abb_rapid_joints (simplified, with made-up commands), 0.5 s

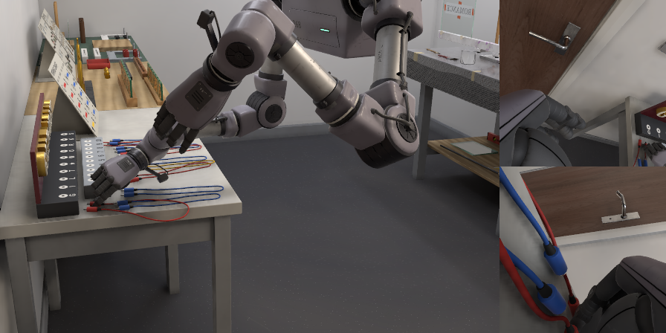R joints 0 4 89 43 -28 -91, 560 -250 14, 70 -24 -68, 53 81 26, 0, tips 12 36 124, 21 57 126, 5 44 72, -11 40 64, -27 38 58. L joints 29 38 112 84 -100 69, 498 250 369, -33 -83 -46, -84 3 55, 96, tips 15 12 123, 26 -105 124, 5 -106 125, -16 -106 122, -40 -102 103. Torso joints 586. Base. Camera 895 1269 648, -43 -84 -34, -89 45 0
T_ROB_R: MoveAbsJ [-0.3,3.8,89.3,42.8,-28.4,-91.3], v10, fine, tool0;
T_ROB_R: g_MoveTo 0.0;
T_ROB_R: Set_thumb [12.5,36.3,124.2];
T_ROB_R: Set_index [21.3,57.3,126.1];
T_ROB_R: Set_middle [5.0,43.5,72.2];
T_ROB_R: Set_ring [-11.3,40.0,64.0];
T_ROB_R: Set_little [-27.1,37.7,58.1];
T_ROB_L: MoveAbsJ [29.2,37.7,111.6,84.0,-100.3,68.8], v10, fine, tool0;
T_ROB_L: g_MoveTo 96.0;
T_ROB_L: Set_thumb [15.0,12.0,123.1];
T_ROB_L: Set_index [25.9,-105.4,124.4];
T_ROB_L: Set_middle [5.0,-106.2,125.3];
T_ROB_L: Set_ring [-16.1,-106.3,121.7];
T_ROB_L: Set_little [-39.7,-102.1,103.2];
Set_torso [585.9];
Set_base [0.0,0.0,0.0];

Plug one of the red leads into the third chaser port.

T_ROB_R: MoveAbsJ [-1.0,3.6,93.5,38.0,-31.5,-86.1], v50, fine, tool0;
T_ROB_R: g_MoveTo 0.4;
T_ROB_R: Set_thumb [14.9,42.5,122.7];
T_ROB_R: Set_index [20.2,48.8,123.1];
T_ROB_R: Set_middle [5.0,43.6,66.3];
T_ROB_R: Set_ring [-11.4,40.6,58.1];
T_ROB_R: Set_little [-27.1,37.7,54.0];
Set_base [-0.1,0.0,0.0];
